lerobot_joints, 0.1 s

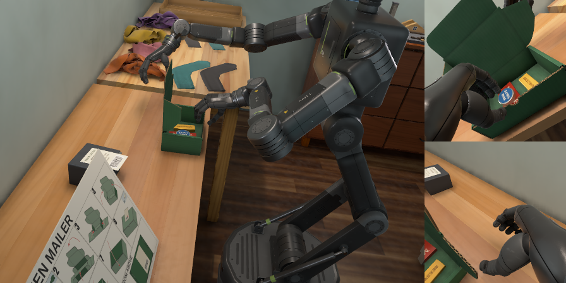R joints 56 25 -42 53 82 -61 -7, 624 -154 943, -19 48 -85, 93 37 0, 66, tips 15 6 125, 20 88 125, 4 88 125, -12 87 122, -27 90 109. L joints 48 23 -89 114 -8 -88 87, 423 7 897, 34 -2 -94, -94 5 -34, 26, tips 15 -26 125, 21 -67 125, 4 -67 125, -13 -68 122, -28 -70 109. Torso joints 375. Base. Camera 413 1236 1580, -2 -85 -53, -99 -6 13
{"right_j1.pos": 56.1, "right_j2.pos": 25.4, "right_j3.pos": -41.9, "right_j4.pos": 53.0, "right_j5.pos": 82.3, "right_j6.pos": -60.5, "right_j7.pos": -6.5, "right_grip.pos": 69, "right_thumb_x.pos": 14.8, "right_thumb_y.pos": 6.2, "right_thumb_z.pos": 124.6, "right_index_x.pos": 20.5, "right_index_y.pos": 87.7, "right_index_z.pos": 125.2, "right_middle_x.pos": 4.0, "right_middle_y.pos": 87.6, "right_middle_z.pos": 125.0, "right_ring_x.pos": -12.3, "right_ring_y.pos": 87.4, "right_ring_z.pos": 121.8, "right_little_x.pos": -27.0, "right_little_y.pos": 89.6, "right_little_z.pos": 108.7, "left_j1.pos": 48.4, "left_j2.pos": 23.3, "left_j3.pos": -88.7, "left_j4.pos": 114.2, "left_j5.pos": -8.2, "left_j6.pos": -87.9, "left_j7.pos": 87.0, "left_grip.pos": 27, "left_thumb_x.pos": 15.2, "left_thumb_y.pos": -26.3, "left_thumb_z.pos": 124.7, "left_index_x.pos": 21.3, "left_index_y.pos": -67.3, "left_index_z.pos": 125.1, "left_middle_x.pos": 4.0, "left_middle_y.pos": -67.3, "left_middle_z.pos": 125.3, "left_ring_x.pos": -12.6, "left_ring_y.pos": -67.9, "left_ring_z.pos": 121.6, "left_little_x.pos": -27.5, "left_little_y.pos": -69.8, "left_little_z.pos": 109.2, "t1.pos": 375.0, "forward.pos": 0.0, "left.pos": 0.0, "turn_left.pos": 0.0}

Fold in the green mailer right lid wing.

{"right_j1.pos": 55.7, "right_j2.pos": 25.0, "right_j3.pos": -41.9, "right_j4.pos": 53.7, "right_j5.pos": 82.7, "right_j6.pos": -61.1, "right_j7.pos": -6.6, "right_grip.pos": 69, "right_thumb_x.pos": 14.9, "right_thumb_y.pos": 6.3, "right_thumb_z.pos": 124.7, "right_index_x.pos": 20.5, "right_index_y.pos": 87.7, "right_index_z.pos": 125.1, "right_middle_x.pos": 3.9, "right_middle_y.pos": 87.7, "right_middle_z.pos": 125.0, "right_ring_x.pos": -12.3, "right_ring_y.pos": 87.5, "right_ring_z.pos": 121.8, "right_little_x.pos": -27.0, "right_little_y.pos": 89.6, "right_little_z.pos": 108.7, "left_j1.pos": 48.4, "left_j2.pos": 23.3, "left_j3.pos": -88.7, "left_j4.pos": 114.2, "left_j5.pos": -8.2, "left_j6.pos": -87.8, "left_j7.pos": 87.0, "left_grip.pos": 27, "left_thumb_x.pos": 15.1, "left_thumb_y.pos": -26.5, "left_thumb_z.pos": 125.1, "left_index_x.pos": 21.2, "left_index_y.pos": -67.4, "left_index_z.pos": 125.1, "left_middle_x.pos": 3.8, "left_middle_y.pos": -67.9, "left_middle_z.pos": 125.3, "left_ring_x.pos": -12.6, "left_ring_y.pos": -67.9, "left_ring_z.pos": 121.7, "left_little_x.pos": -27.6, "left_little_y.pos": -70.3, "left_little_z.pos": 109.2, "t1.pos": 375.0, "forward.pos": 0.0, "left.pos": 0.0, "turn_left.pos": 0.0}
